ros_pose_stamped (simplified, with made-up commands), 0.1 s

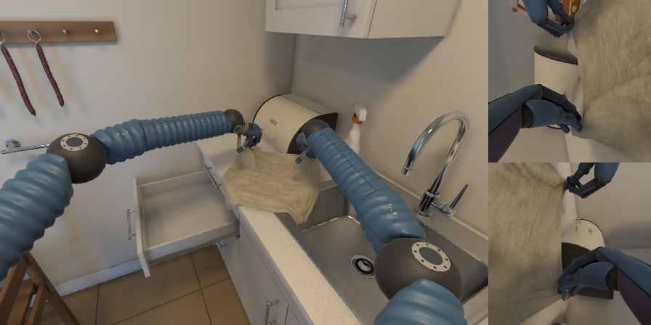R 1152 -124 975, 49 -35 -80, 68 73 10, 0, tips 15 37 143, 23 48 142, 6 49 142, -11 44 138. L 1146 159 977, 48 35 -80, -70 71 -11, 0, tips 15 -36 144, 23 -50 142, 6 -49 142, -10 -45 137. Camera 241 -167 1457, 80 31 -51, 36 -93 0
right_pose: {position: {x: 1.1520, y: -0.1240, z: 0.9754}, orientation: {x: 0.361, y: 0.878, z: -0.072, w: 0.306}}
right_gripper: {position: 0.0000}
right_thumb: {thumb_x: 0.0147, thumb_y: 0.0370, thumb_z: 0.1432}
right_index: {index_x: 0.0227, index_y: 0.0476, index_z: 0.1418}
right_middle: {middle_x: 0.0057, middle_y: 0.0495, middle_z: 0.1419}
right_ring: {ring_x: -0.0106, ring_y: 0.0437, ring_z: 0.1376}
left_pose: {position: {x: 1.1464, y: 0.1585, z: 0.9772}, orientation: {x: -0.376, y: 0.872, z: 0.070, w: 0.305}}
left_gripper: {position: 0.0000}
left_thumb: {thumb_x: 0.0148, thumb_y: -0.0360, thumb_z: 0.1436}
left_index: {index_x: 0.0234, index_y: -0.0502, index_z: 0.1423}
left_middle: {middle_x: 0.0062, middle_y: -0.0488, middle_z: 0.1423}
left_ring: {ring_x: -0.0105, ring_y: -0.0446, ring_z: 0.1374}

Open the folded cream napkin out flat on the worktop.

right_pose: {position: {x: 1.1524, y: -0.1239, z: 0.9766}, orientation: {x: 0.361, y: 0.878, z: -0.071, w: 0.306}}
right_thumb: {thumb_x: 0.0156, thumb_y: 0.0417, thumb_z: 0.1433}
right_index: {index_x: 0.0227, index_y: 0.0446, index_z: 0.1408}
right_middle: {middle_x: 0.0062, middle_y: 0.0468, middle_z: 0.1416}
right_ring: {ring_x: -0.0106, ring_y: 0.0430, ring_z: 0.1376}
left_pose: {position: {x: 1.1470, y: 0.1586, z: 0.9789}, orientation: {x: -0.376, y: 0.872, z: 0.069, w: 0.306}}
left_thumb: {thumb_x: 0.0156, thumb_y: -0.0417, thumb_z: 0.1434}
left_index: {index_x: 0.0228, index_y: -0.0471, index_z: 0.1414}
left_middle: {middle_x: 0.0062, middle_y: -0.0458, middle_z: 0.1412}
left_ring: {ring_x: -0.0105, ring_y: -0.0435, ring_z: 0.1374}
